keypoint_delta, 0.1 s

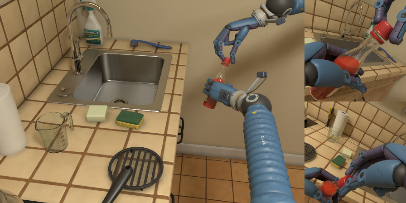R 260 468 924, -28 92 -29, -95 -23 20, 23, tips 15 22 145, 24 60 142, 6 61 141, -10 36 57. L 252 583 925, 18 41 89, 96 14 -26, 8, tips 7 -32 146, 22 -59 138, 6 -51 140, -10 -64 138. Camera 747, 0 58 82, 100 0 0

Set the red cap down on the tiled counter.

R500501502485497507513500490t500515500i498492497m500494498r500499500 L494496500507503496523506494t503472495i498514496m499510496r499505498
